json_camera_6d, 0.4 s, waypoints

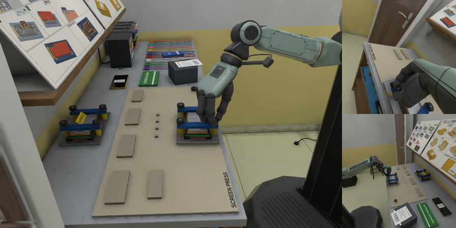R 135 13 828, 2 87 49, -80 31 -51, 13, tips 17 40 148, 31 71 149, 9 73 149, -13 51 68. Base. Camera 504, -3 -86 -50
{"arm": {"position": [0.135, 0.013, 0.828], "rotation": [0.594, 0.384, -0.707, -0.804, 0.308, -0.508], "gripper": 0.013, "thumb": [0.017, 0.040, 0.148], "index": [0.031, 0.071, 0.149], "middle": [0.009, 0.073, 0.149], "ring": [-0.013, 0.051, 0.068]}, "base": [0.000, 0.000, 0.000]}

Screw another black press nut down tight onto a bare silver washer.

{"arm": {"position": [0.133, 0.012, 0.827], "rotation": [0.225, 0.477, -0.849, -0.974, 0.129, -0.185], "gripper": 0.000, "thumb": [0.027, 0.074, 0.133], "index": [0.028, 0.054, 0.142], "middle": [0.007, 0.057, 0.142], "ring": [-0.013, 0.050, 0.068]}, "base": [0.000, 0.000, 0.000]}
